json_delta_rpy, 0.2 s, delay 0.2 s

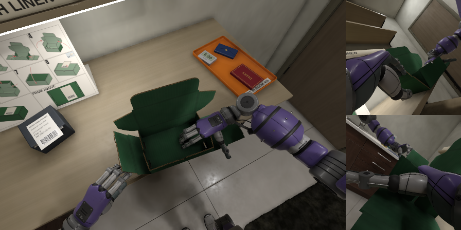R 394 -71 888, 4 50 -87, 4 87 50, 93, tips 114 -6 62, 21 103 125, 2 102 125, -13 97 121. L 366 190 968, 39 -73 -56, -26 50 -83, 43, tips 15 -18 124, 21 -74 125, 5 -78 126, -12 -77 121. Base. Camera 235 90 1500, 43 -20 -88, -45 -89 -1

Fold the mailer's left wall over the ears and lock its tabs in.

{"right": {"grip": 0.95, "index": {"index_x": 0.1, "index_y": -8.5, "index_z": 2.6}, "middle": {"middle_x": -1.8, "middle_y": -2.0, "middle_z": 1.9}, "ring": {"ring_x": 0.0, "ring_y": -0.8, "ring_z": 1.0}}, "left": {"position": {"x": 6.2, "y": -12.5, "z": 11.2}, "rotation": {"roll": 5.3, "pitch": 1.9, "yaw": -5.7}, "index": {"index_x": 0.0, "index_y": -1.1, "index_z": 0.8}}}
